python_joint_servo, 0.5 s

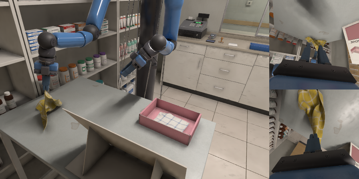R joints -7 30 71 -5 -89 -39, 654 -168 1010, 21 -6 -98, -68 70 -19, 1. L joints 9 -17 129 40 -90 -59, 396 118 1068, 37 -60 -71, 85 53 0, 27. Torso joints 836. Base. Camera 1089 553 1439, -76 -41 -50, -50 87 4
right.servo_j([-0.115, 0.516, 1.248, -0.086, -1.559, -0.673])
right.gripper.move(0.001)
left.servo_j([0.151, -0.303, 2.254, 0.703, -1.573, -1.022])
left.gripper.move(0.027)
torso.move(0.836)
base.move(0.000, 0.000, 0.000)

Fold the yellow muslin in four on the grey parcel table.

right.servo_j([-0.174, 0.362, 1.631, -0.179, -1.610, -0.819])
right.gripper.move(0.000)
